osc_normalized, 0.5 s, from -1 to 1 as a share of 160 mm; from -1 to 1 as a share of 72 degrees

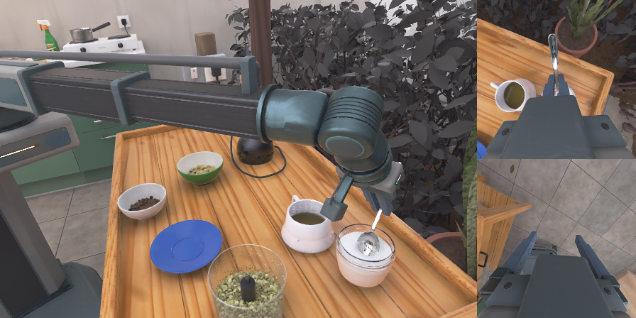R 793 -170 86, 0 0 -100, 0 -100 0, 80. L 845 577 126, 1 55 -83, 100 4 5, 7. Camera 1007 131 475, -67 56 -49, 67 73 -8

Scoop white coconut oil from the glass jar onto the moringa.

[0.000, 0.000, 0.000, 0.000, 0.000, 0.000, -1.00, -0.048, -0.045, -0.112, -0.122, -0.017, 0.109, 1.00]
